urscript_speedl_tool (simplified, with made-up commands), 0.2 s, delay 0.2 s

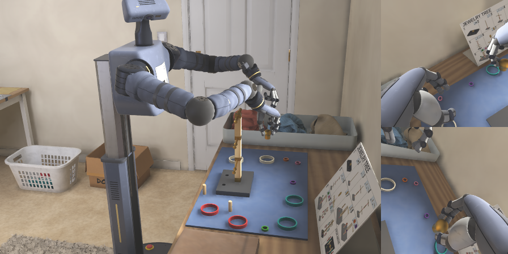R 290 625 1585, 1 100 0, 93 -1 38, 23, tips 15 28 124, 24 67 126, 6 65 125, -11 43 56, -22 42 51. L 311 581 1780, -10 95 -28, -94 0 33, 38, tips 15 -21 125, 24 -73 126, 6 -73 125, -10 -40 66, -22 -39 60. Base. Camera 892, -1 35 94, 100 4 0

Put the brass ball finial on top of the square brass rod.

right: speedl(in_tool([0.100, -0.116, -0.173, -0.03, 0.02, -0.17]), a=5)
right: rq_move(232)
right: set_thumb([0.000, 0.000, 0.000])
right: set_index([0.000, 0.000, 0.000])
right: set_middle([0.000, 0.000, 0.000])
right: set_ring([0.000, 0.000, 0.000])
right: set_little([0.000, 0.000, 0.000])
left: speedl(in_tool([0.000, 0.000, 0.000, 0.00, 0.00, 0.00]), a=5)
left: rq_move(154)
left: set_thumb([0.000, 0.000, 0.000])
left: set_index([0.000, 0.000, 0.000])
left: set_middle([0.000, 0.000, 0.000])
left: set_ring([0.000, 0.000, 0.000])
left: set_little([0.000, 0.000, 0.000])
set_base([0.000, 0.000, 0.00])
